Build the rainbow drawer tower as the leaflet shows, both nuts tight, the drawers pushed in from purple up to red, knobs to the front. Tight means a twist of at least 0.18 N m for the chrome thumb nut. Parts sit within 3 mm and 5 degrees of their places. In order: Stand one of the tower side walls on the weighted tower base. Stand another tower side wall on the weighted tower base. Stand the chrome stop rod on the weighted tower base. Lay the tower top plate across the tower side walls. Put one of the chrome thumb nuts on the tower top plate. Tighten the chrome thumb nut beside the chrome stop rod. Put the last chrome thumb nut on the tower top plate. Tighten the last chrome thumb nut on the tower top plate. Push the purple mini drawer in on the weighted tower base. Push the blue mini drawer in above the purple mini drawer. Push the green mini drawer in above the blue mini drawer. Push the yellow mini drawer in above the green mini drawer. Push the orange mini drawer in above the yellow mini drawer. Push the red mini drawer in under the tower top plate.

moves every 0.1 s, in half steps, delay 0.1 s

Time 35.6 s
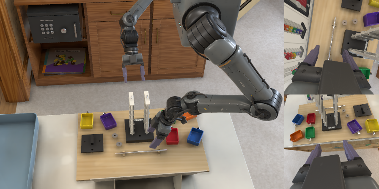C546 R497828587511571430401500484074e531744686 L514838507465594497491500600064e610753480

L483512499502500462500
L483512499502500462500
L485510498504498462500
L485510498504498462500
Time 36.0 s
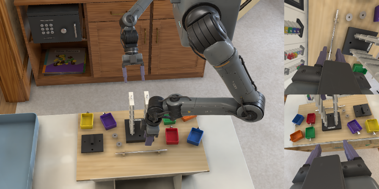C546 R497828587511571430401500484074e531744686 L511840506493600499491500600032e599763492

L483510499504500462500
L483508499504500462500
L484508500502500464500
L487520499503500472500
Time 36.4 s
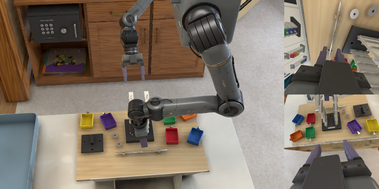C546 R497828587511571430401500484074e531744686 L507843506522598502491500600032e581771501

L491532498503500481500
L498528499501500489500
L498514501
L500506500
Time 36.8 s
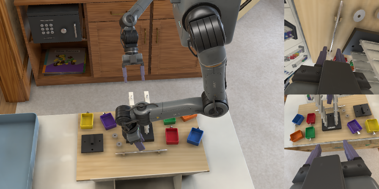C546 R496828587511571430401500484074e531744686 L505848506534594504491500600032e574773502

hold
hold
hold
hold
L499532498
